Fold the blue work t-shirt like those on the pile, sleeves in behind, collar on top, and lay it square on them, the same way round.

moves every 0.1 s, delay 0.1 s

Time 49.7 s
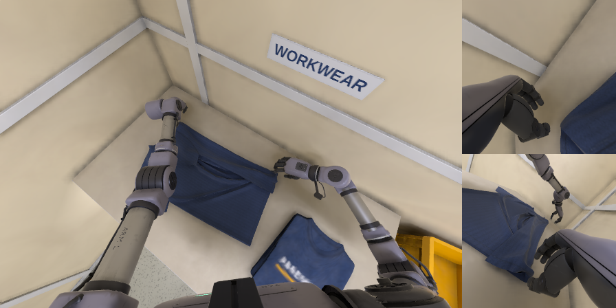C568 R556676295477597512413474543040t515519624i523574625m505574625r487575622l466575609e615630208 L428676379472594519443500418038t515480624i523426625m505426625r487426622l466425610e443616274

R496483496499502498500m500505500 L499482494497500495500
R495482493499501498500i500502500 L500482491496500495500
R494482491498501498500 L501482489496500495500l500499500
R492481491499502497500 L500481488497500495500
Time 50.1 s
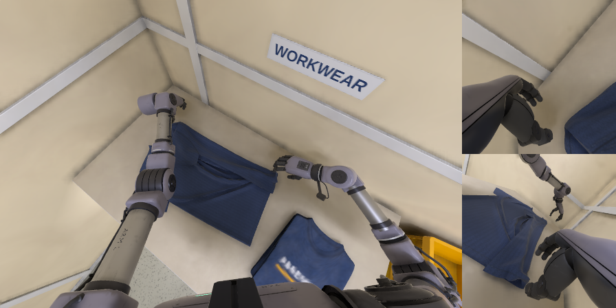C568 R554668294480598510414478546057t515511624i524583625m505583625r486583622l464583609e621624210 L428668376478596515443500418056t514489624i524418625m505418625r486417622l464417610e441618273

R490481490499502497500 L500481486497500495500
R491482489499501498500 L500482486496500496500
R495489493499501499500 L500489491
R498496498 L500496497499500499500
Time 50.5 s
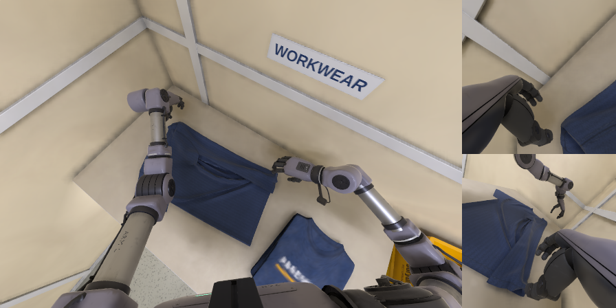C568 R551660289485598509414483548057t515511624i524583625m505583625r486583622l464583609e628615212 L429659370485598510443500418057t514490624i524417625m505417625r486417622l464417610e440622270

L500500500
hold
B499501500
B494504496
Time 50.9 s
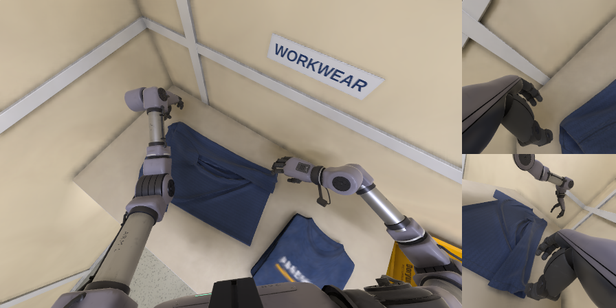C568 R550659289485599509414483549057t515511624i524583625m505583625r486583622l464583609e627615212 L429659370486598510443500418057t514490624i524417625m505417625r486417622l464417610e439622270

B484511489
B473519481
B463526475
B456531470
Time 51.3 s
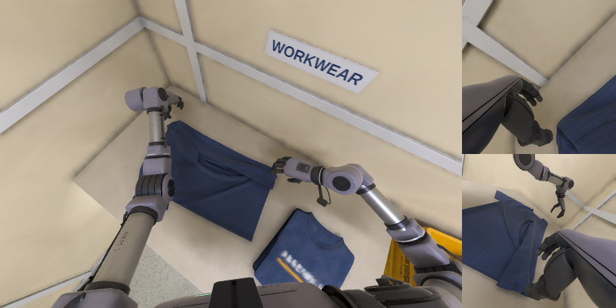C568 R551659289485599509414483549057t515511624i524583625m505583625r486583622l464583609e627615212 L429659370486599510443500418057t514490624i524417625m505417625r486417622l464417610e439622270

B451534467
B450535466
B451534467
B456531470
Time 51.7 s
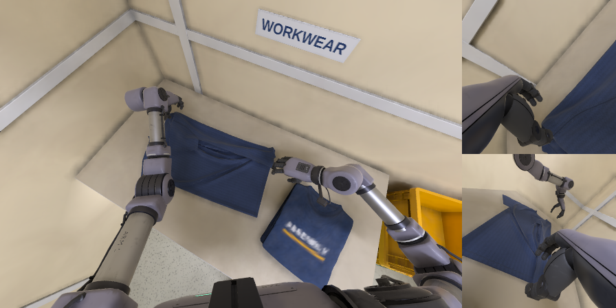C568 R550659289485599509414483549057t515511624i524583625m505583625r486583622l464583609e627615212 L429659369486599510443500418057t514490624i524417625m505417625r486417622l464417610e440622270

B464526475
B471520480
B482512487
B492505495
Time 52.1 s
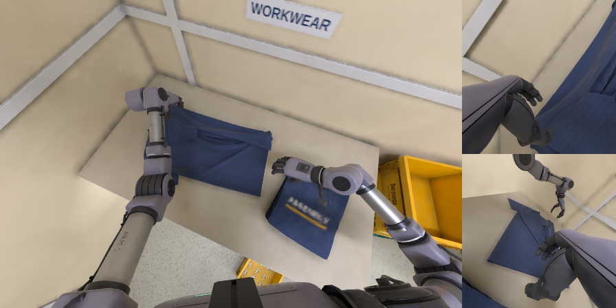C569 R550659288485598509415483549057t515511624i524583625m505583625r486583622l464583609e627615211 L428659369486598510443500418057t514490624i524417625m505417625r486417622l464417610e440622269

hold
hold
hold
hold
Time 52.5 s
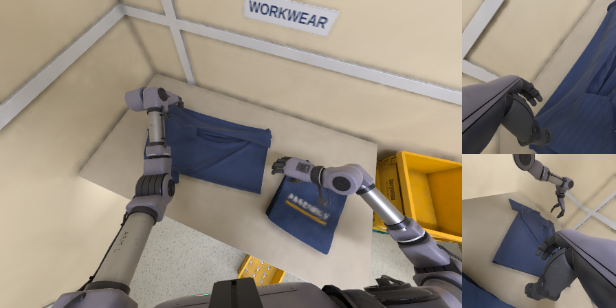C568 R550659289485599509414483549057t515511624i524583625m505583625r486583622l464583609e627615212 L429659370486598510443500418057t514490624i524417625m505417625r486417622l464417610e440622270

hold
hold
R500498500 L500498500
R500491500e500491500 L500491500e500491500
R500483500e500483500 L500482500e500482500
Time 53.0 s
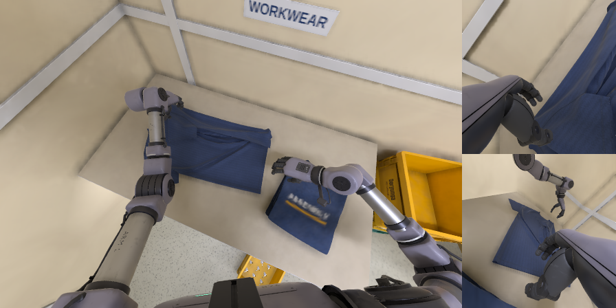C568 R550659289485599509415483549057t515511624i524583625m505583625r486583622l464583609e628614212 L429659369486599510443500418057t514490624i524417625m505417625r486417622l464417610e440621270

R500479500e500479500 L500478501e500478500
R500481500e499481499 L500482500e500480500
R500486500e499486499 L500487500e500484500
L500495500
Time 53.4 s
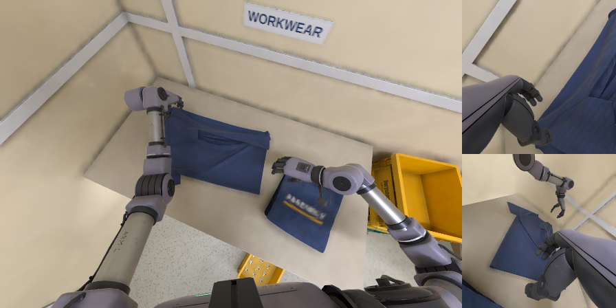C568 R550659289485599509414483549057t515511624i524583625m505583625r486583622l464583609e627615212 L429659370486598510443500418057t514490624i524417625m505417625r486417622l464417610e440621270

hold
hold
hold
hold
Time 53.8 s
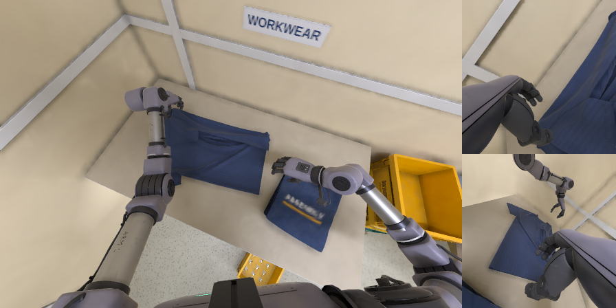C568 R550659289485599509414483549057t515511624i524583625m505583625r486583622l464583609e627616212 L429659370486598510443500418057t514490624i524417625m505417625r486417622l464417610e439622270

R493502498500499499500 L494501481500496499500t501499500
R486505497499498499500t500501500i500499500m500499500r500499500l500499500 L488503462499491498500i500501500r500501500
R483508494499498499500 L484507453499489497500m500501500l500501500
R484508496499498498500 L485506456499490497500m500501500
